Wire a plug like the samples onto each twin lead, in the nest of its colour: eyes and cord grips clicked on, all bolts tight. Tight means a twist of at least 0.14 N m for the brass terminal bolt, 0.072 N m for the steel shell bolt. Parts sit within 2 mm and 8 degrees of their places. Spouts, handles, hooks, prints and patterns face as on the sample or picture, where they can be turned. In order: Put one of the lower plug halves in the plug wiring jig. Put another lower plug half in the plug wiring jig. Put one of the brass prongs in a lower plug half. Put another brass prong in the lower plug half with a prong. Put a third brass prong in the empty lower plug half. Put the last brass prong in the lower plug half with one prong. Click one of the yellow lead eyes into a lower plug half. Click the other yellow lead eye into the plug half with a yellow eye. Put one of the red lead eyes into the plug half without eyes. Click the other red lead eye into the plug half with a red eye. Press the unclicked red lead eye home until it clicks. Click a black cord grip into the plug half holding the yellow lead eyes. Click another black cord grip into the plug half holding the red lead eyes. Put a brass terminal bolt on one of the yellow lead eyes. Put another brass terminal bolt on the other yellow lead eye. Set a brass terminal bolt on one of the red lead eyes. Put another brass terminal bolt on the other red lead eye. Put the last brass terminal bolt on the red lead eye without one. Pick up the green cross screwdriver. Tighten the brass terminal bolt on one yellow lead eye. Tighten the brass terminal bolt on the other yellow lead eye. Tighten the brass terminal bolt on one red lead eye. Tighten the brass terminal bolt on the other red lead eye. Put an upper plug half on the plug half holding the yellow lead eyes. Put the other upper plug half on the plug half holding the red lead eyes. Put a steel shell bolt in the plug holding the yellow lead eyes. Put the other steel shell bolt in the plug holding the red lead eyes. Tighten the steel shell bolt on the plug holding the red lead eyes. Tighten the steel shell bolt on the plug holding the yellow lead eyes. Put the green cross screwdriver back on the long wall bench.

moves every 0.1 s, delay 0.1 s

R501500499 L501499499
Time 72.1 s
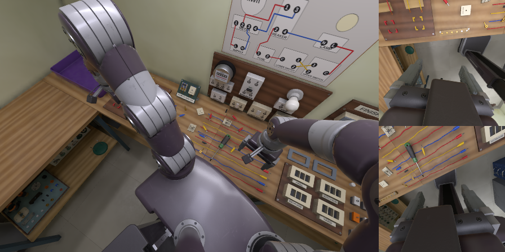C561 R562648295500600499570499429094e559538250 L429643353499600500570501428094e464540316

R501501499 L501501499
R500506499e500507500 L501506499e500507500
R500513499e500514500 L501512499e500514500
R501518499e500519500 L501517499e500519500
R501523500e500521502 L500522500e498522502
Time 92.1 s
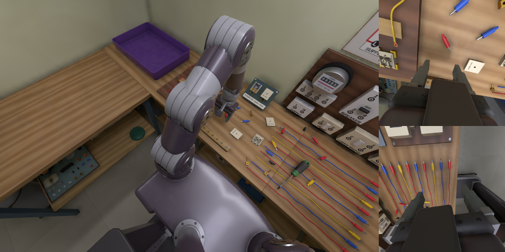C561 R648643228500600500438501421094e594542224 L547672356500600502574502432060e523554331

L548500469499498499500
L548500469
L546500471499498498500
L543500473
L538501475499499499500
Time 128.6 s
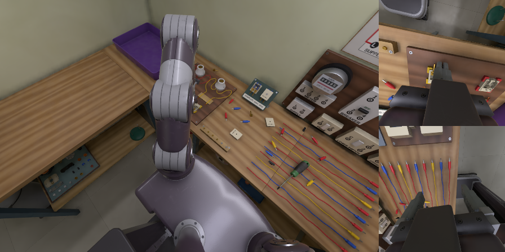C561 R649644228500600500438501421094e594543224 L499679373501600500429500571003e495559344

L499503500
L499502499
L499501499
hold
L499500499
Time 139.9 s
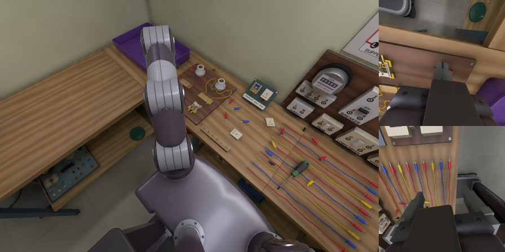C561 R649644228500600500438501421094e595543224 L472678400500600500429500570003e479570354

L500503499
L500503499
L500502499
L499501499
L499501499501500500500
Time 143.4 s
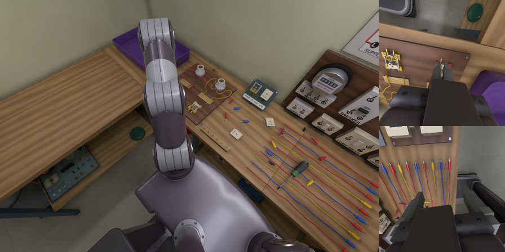C561 R649644228500600500438501421094e594543224 L472667400500600501429499570009e480563350

L500498499
hold
hold
B500501500
B500507500
B500518500
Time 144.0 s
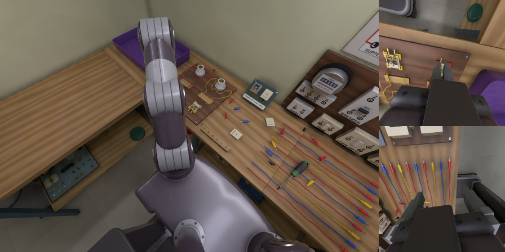C561 R648644229500600500438501421094e594543224 L472666400500600501429499570009e480563349

B500531501
B500542501
B500552501
B500558502
B500560502
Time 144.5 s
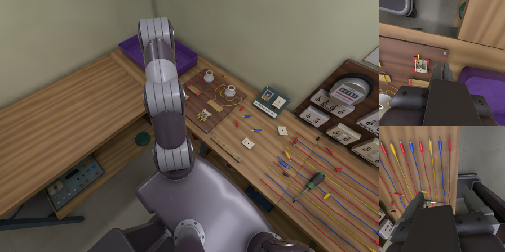C561 R648644229500600500438501421094e596543222 L472666400500600501429499570009e482563347

B500560502
B500559501
B500553501
B500546501
B500535501
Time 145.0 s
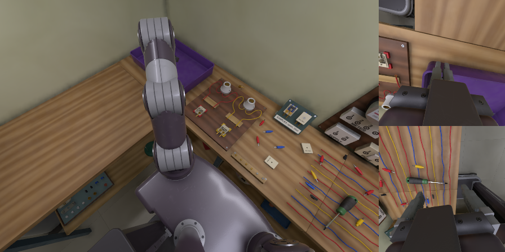C561 R649644228501600500438500421094e597543221 L473667400500600500429500570009e482563347

B500522501
B500509500
hold
hold
hold
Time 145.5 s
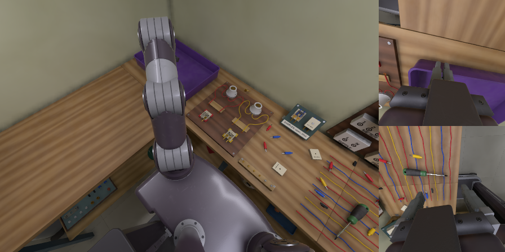C561 R649644228500600501438501421094e595543224 L473666400500600501429499570009e480562349

hold
hold
hold
hold
L500492499
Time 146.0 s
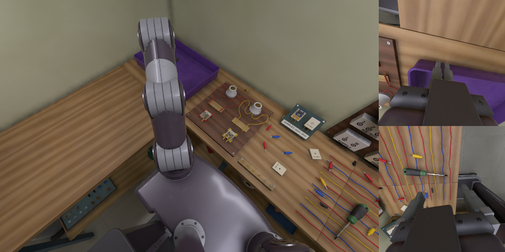C561 R649644228500600500438501421094e595543224 L473666400500600501429499570009e480563349

L502486499500502500500
L514483500502511499500
L529483502503521499540
L540488503504530499540
L547494503505535499537
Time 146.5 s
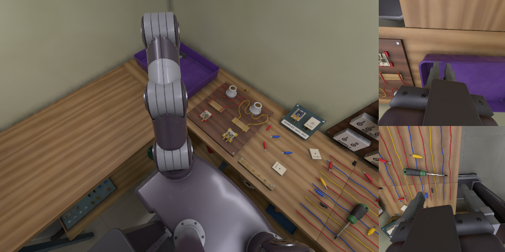C561 R649644228500600500438501421094e595543224 L481659401501600504446497584032e484558346

L550498504506537499500
L550499504506538500500
L549499504507537501500
L550499504507537501500
L550499504507537501500
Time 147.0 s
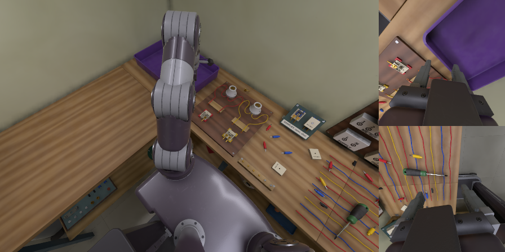C561 R648644228500600500438501421094e594543224 L509659403505599513515486598054e496557344

L550499504508537502500
L549499504508537503500
L550499504509537504500
L550499504509536505500
L550499504509536505500
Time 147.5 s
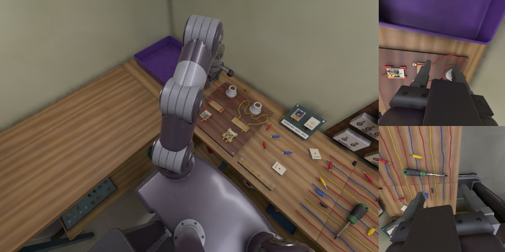C561 R648644228500600500438501421094e594543224 L537658406510597522575478562054e509559343

L550499505510536506500
L550499505510536507500
L550500504510536507500
L550502505511536508500
L550509507511533508500
